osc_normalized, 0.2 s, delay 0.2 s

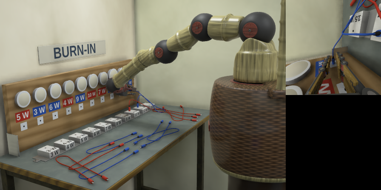R 664 -681 890, -16 -94 -30, 10 28 -95, 20. Base. Camera 238 1284 1309, 17 -96 -22, -98 -17 -3

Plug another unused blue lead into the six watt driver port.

[-0.044, 0.110, 0.076, -0.016, -0.034, 0.101, 0.61, 0.000, 0.000, 0.000]
